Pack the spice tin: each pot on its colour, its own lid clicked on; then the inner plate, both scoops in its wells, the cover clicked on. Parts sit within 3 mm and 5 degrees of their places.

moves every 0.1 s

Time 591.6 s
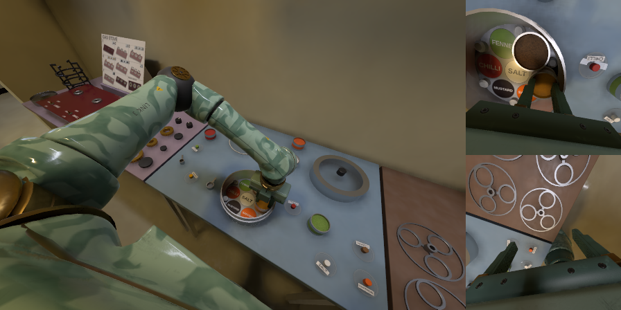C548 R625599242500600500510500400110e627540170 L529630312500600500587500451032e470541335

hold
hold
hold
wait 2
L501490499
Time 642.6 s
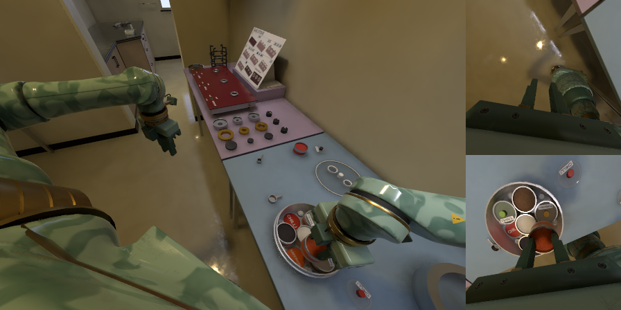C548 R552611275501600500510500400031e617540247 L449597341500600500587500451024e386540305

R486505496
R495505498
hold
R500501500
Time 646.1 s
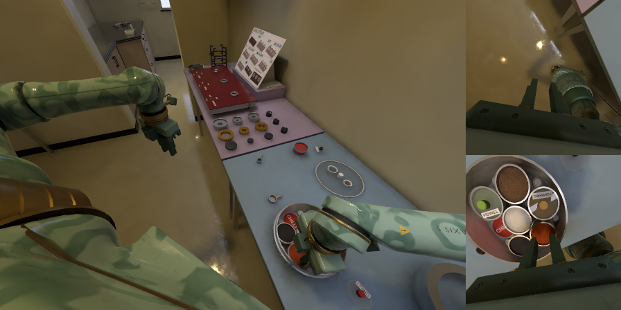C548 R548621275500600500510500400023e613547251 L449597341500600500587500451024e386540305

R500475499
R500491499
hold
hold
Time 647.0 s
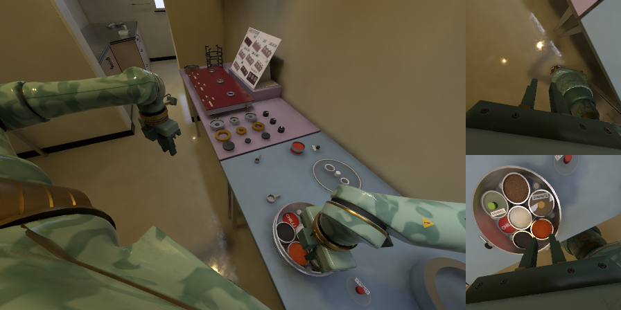C548 R548614274500600500510500400023e614543251 L449597341500600500587500451024e386540305

B501518459
B502521450
B503524443
B503527437
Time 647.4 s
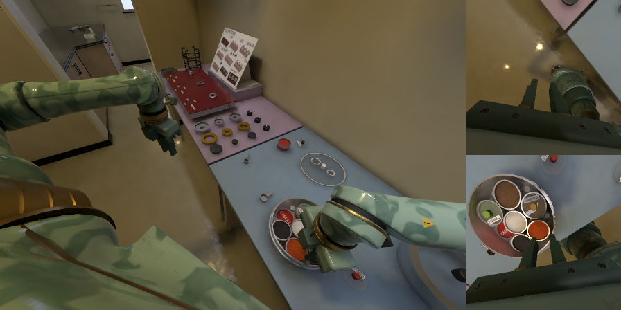C548 R548614274500600500510500400023e614543251 L449597341500600500587500451024e386540305

B503530430
B503533425
B503534422
B504535419
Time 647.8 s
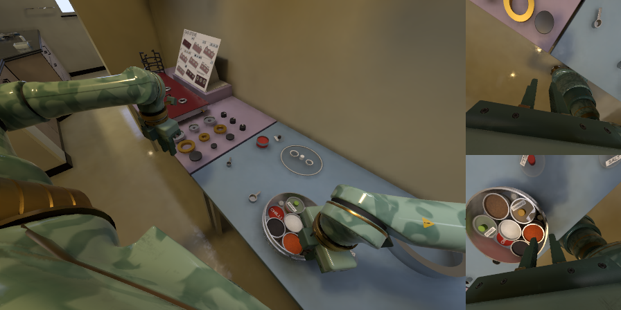C548 R548614274500600500510500400023e614543250 L449597341500600500587500451024e386540305

B505536416
B504536417
B504536416
B504535419
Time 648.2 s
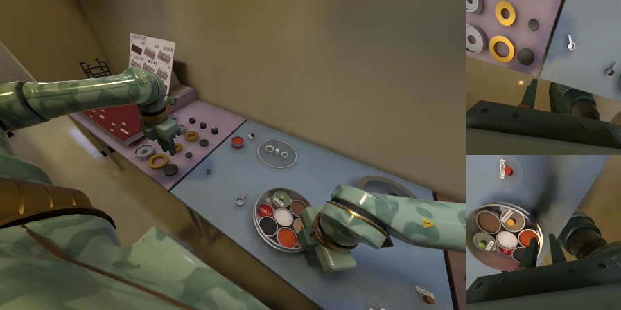C548 R548614274500600500510500400023e613543247 L449597341500600500587500451024e387540309

B504533423
B503531427
B503530430
B503527437
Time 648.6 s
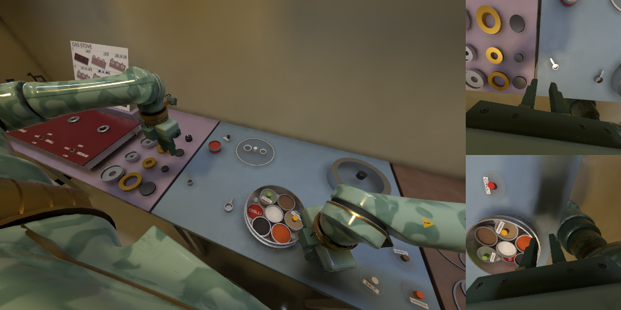C548 R548614274500600500510500400023e614543250 L449597341500600500587500451024e386540305

B502524445
B502521452
B502518460
B501513470
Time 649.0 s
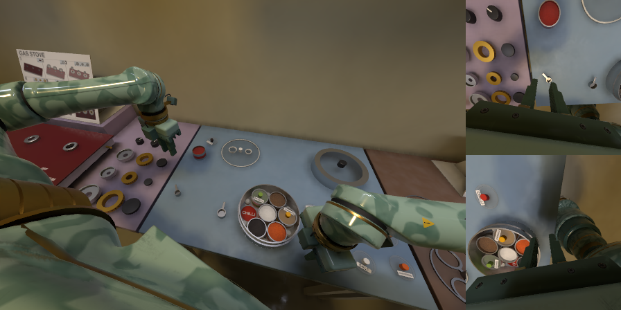C548 R548614274500600500510500400023e614543249 L449597341500600500587500451024e386540307

B500509479
B500505488
hold
hold
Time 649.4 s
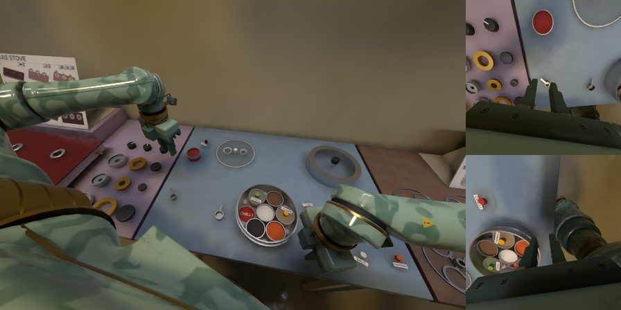C548 R548614274500600500510500400023e614543250 L449597341500600500587500451024e386540305

hold
R510500500500500500509
R522500500
R535500500
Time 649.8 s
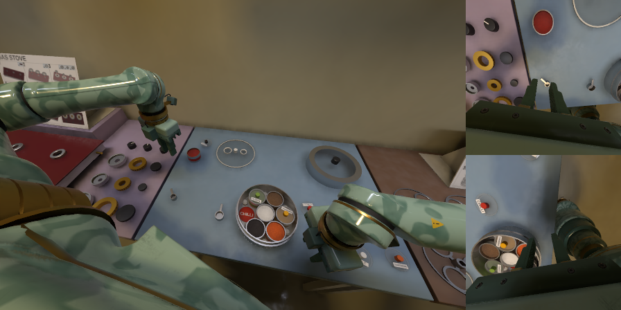C548 R552615275500600500510500400032e617542247 L449597341500600500587500451024e386540305

R543499500
R548499500
R549500500
R549502501
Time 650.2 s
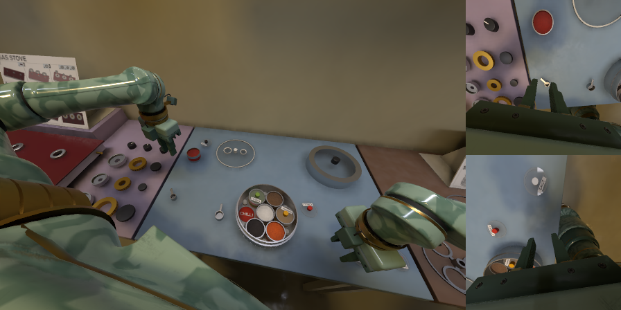C548 R571614275500600500510500400032e626539231 L449597341500600500587500451024e386540305

R549505501
R547512501
R543519501500500500500
R532526500
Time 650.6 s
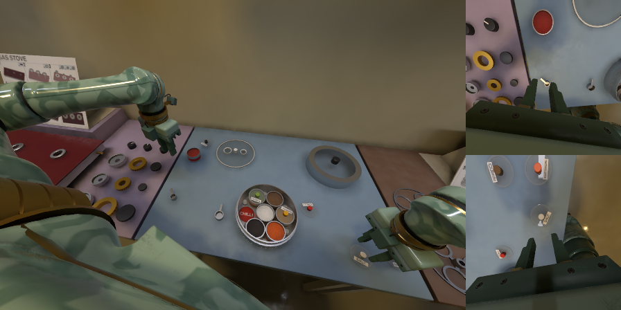C548 R591619276499600500510500400032e630540219 L449597341500600500587500451024e386540305

R521529500
R510523500
R503515500
R500508500
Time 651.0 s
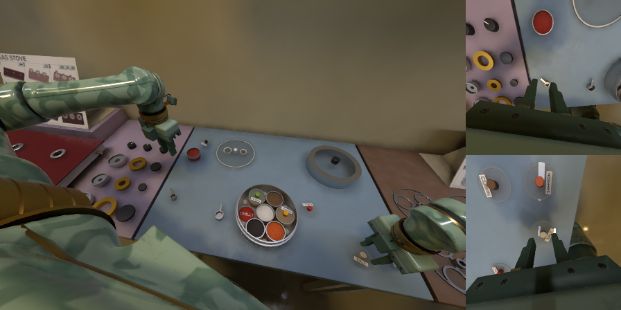C548 R597629276500600500510500401032e630545218 L449597341500600500587500451024e386540305

R500503500
R500501500
hold
hold
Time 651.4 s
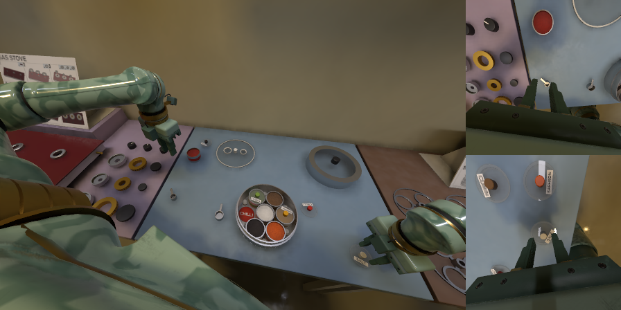C548 R597630276500600500510500400032e630545218 L449597341500600500587500451024e386540305

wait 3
R499499499
hold
R500499499
hold
hold
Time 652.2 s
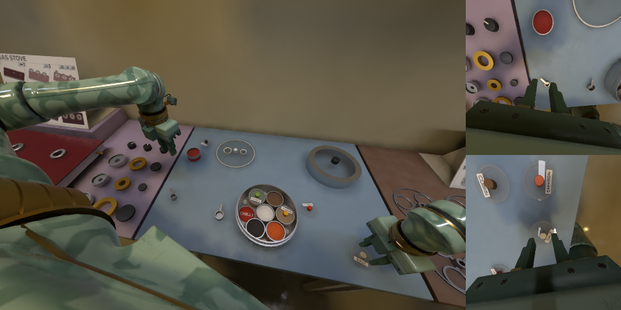C548 R597630276500600500510500400032e630545218 L449597341500600500587500451024e386540305

R500505499
R500511499
R500514499
R500513500
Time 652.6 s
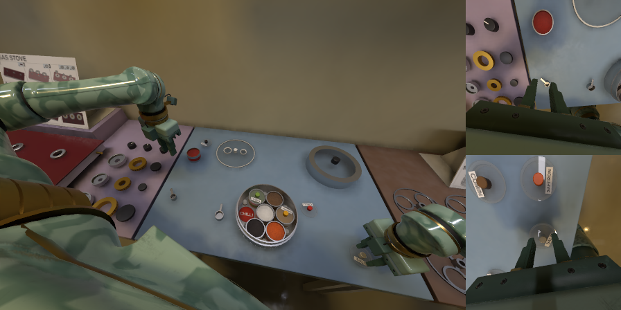C548 R597635275500600500510500400032e630547219 L449597341500600500587500451024e386540305

R499509500
R499505500
hold
hold
R500500499500500500468
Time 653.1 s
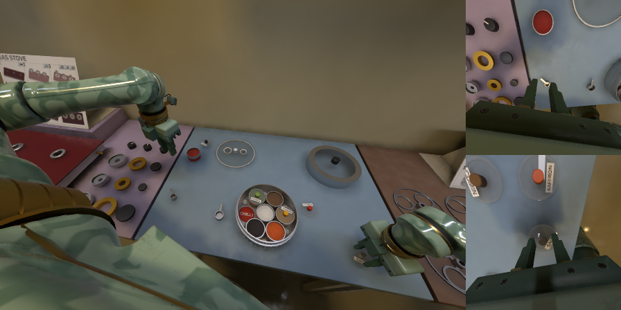C548 R597637275500600500510500400032e630549220 L449597341500600500587500451024e386540305

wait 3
R500499500
hold
hold
R500500500
hold
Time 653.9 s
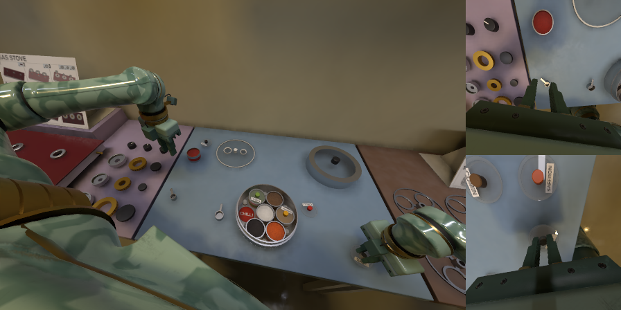C548 R597637275500600500510500400014e630549220 L449597341500600500587500451024e386540305

R500499500
R499492500
R497483500
R492474503
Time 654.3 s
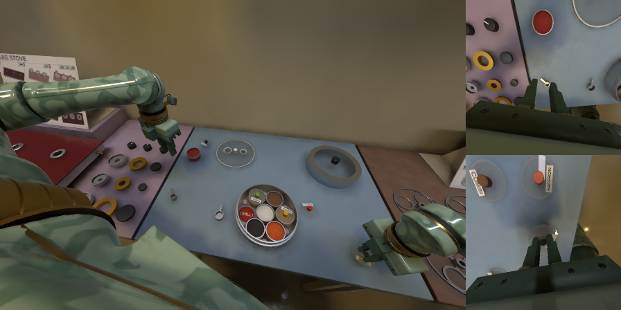C548 R596632276500600500510500400014e630547219 L449597341500600500587500451024e386540305

R486468506
R476468510
R467472514
R460479517
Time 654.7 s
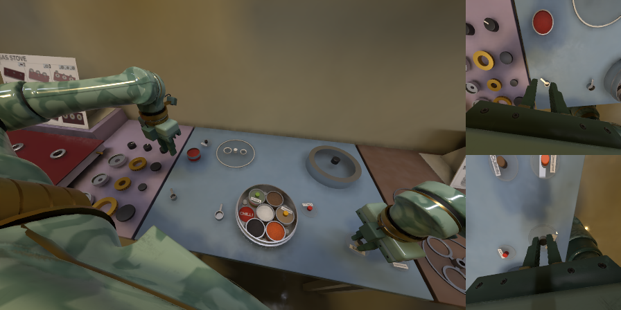C548 R585620281500600500510500400014e628542225 L449597341500600500587500451024e386540305

R458485518
R456490518500500500500
R456494518
R455497519
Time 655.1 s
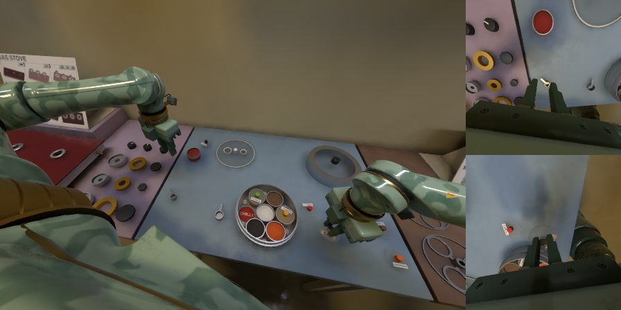C548 R566616288500600499510499400014e621541241 L449597341500600500587500451024e386540305

R455499519
R455500519
R455500519
R455500519
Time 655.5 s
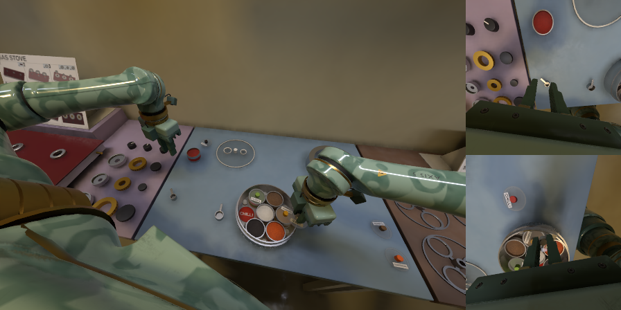C548 R547616296500600499510499400014e608543257 L449597341500600500587500451024e386540305

R456501518
R460503517
R465504515
R476504510
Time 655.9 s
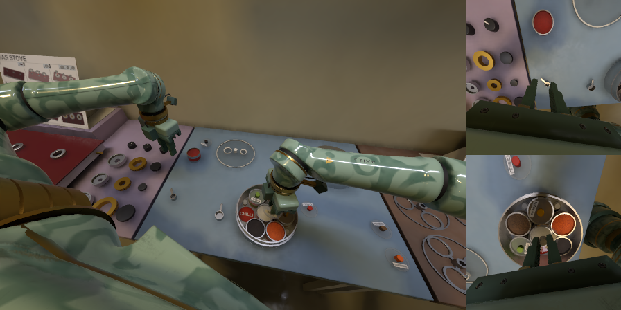C548 R531618303500600499510499400014e593545267 L449597341500600500587500451024e386540305

R487504506
R495503502
R499502501
R500501500
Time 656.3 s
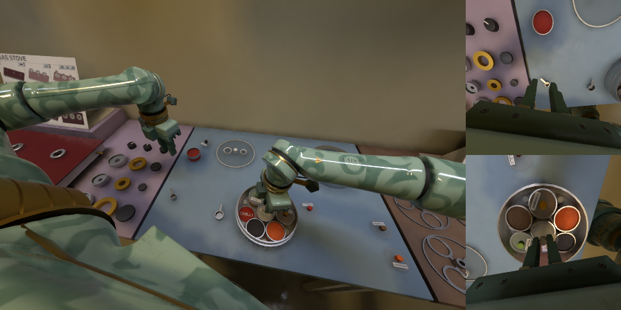C548 R528619304500600500510500400014e590547269 L449597341500600500587500451024e386540305

hold
hold
R500508500
R500515500
R499516500
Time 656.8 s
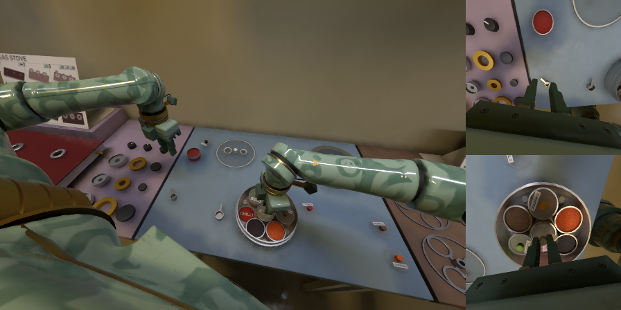C548 R528622304500600499510499400014e589549269 L449597341500600500587500451024e386540305

R500513500
R500511500
R500510499
R500510499
